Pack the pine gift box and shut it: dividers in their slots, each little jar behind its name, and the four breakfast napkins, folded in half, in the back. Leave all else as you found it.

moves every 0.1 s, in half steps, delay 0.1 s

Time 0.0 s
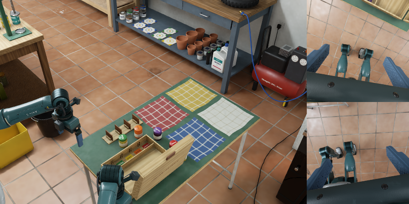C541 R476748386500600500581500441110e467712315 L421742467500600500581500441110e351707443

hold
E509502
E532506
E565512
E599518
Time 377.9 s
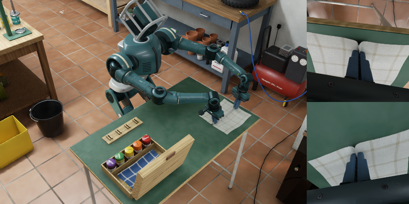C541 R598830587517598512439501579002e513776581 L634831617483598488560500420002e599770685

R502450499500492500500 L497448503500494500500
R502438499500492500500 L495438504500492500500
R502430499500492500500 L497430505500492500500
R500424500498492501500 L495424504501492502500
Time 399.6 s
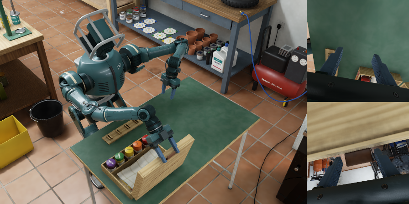C541 R527762462549571449572499569066e434749517 L525792598485598486570501429059e548755678

R500500500
R500500500500500500497
hold
R500500500500500500497
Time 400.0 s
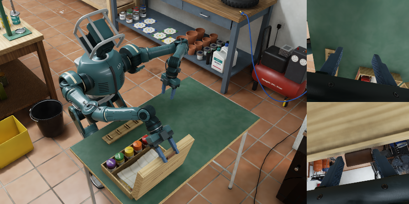C541 R527762462549571449572499569059e435750518 L525792598485598486570500429059e548755678

hold
R500500500500500500497
hold
R499500499500500500497
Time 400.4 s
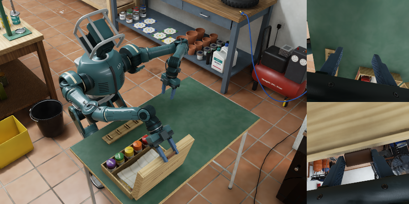C541 R527762462549571449572499569054e435750518 L525792598485598486570500429059e548755678

hold
R497500497500500500497
hold
hold
hold
R497500497
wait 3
R496498499
R494498503
R489494509
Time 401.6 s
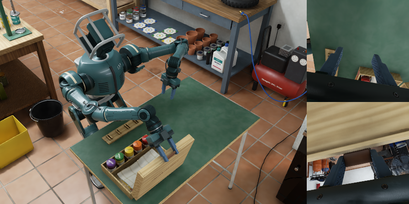C541 R527762462549571449572499569050e434750518 L525792598485598486570501429059e548755678

R483492515501502501500
R478490523503502503500
R474490528504500504500
R470490532504500504500
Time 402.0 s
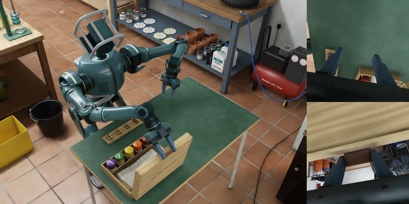C541 R524760465548571449572500569050e431750515 L525792598485598486570501429059e548755678

R468492533506500503500
R466492536506500503500
R466494536506500503500
R466496536504502504500
